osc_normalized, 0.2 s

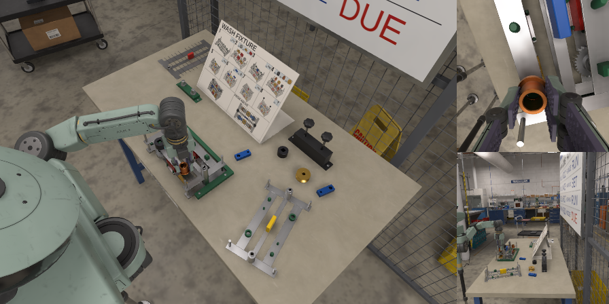R 524 183 103, 0 0 -100, 96 -27 0, 27. Base. Camera 281 -343 958, 37 45 -81, 77 -64 0

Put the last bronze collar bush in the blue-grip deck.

[0.001, 0.000, -0.032, 0.000, 0.000, 0.000, 0.68, 0.000, 0.000, 0.000]
